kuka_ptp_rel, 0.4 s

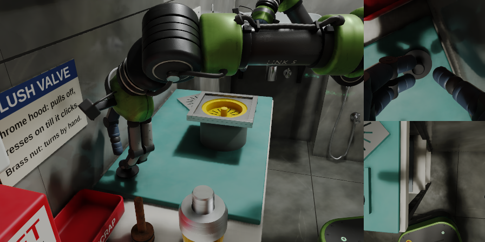R joints 12 17 126 47 -110 117, 555 -234 945, 34 -1 -94, -27 -96 -9, 126, tips 0 -75 146, 12 74 147, -12 74 147. L joints 0 66 28 41 -59 115, 875 145 907, 21 -9 -97, 60 -78 20, 18, tips 0 18 146, 12 -17 146, -12 -17 147. Torso joints 507. Camera 804 585 1199, -7 -88 -47, -100 9 -3

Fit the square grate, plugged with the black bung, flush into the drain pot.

R: PTP_REL {A1 0.00, A2 0.00, A3 -0.06, A4 -0.01, A5 0.03, A6 -0.03}
L: PTP_REL {A1 -0.03, A2 1.55, A3 -4.96, A4 0.94, A5 3.03, A6 -1.59}
L: GRIP(5.6)
L: SET_thumb({thumb_x 0.0, thumb_y -6.5, thumb_z 0.0})
L: SET_index({index_x 0.0, index_y 5.6, index_z 0.1})
L: SET_middle({middle_x 0.0, middle_y 6.1, middle_z 0.0})
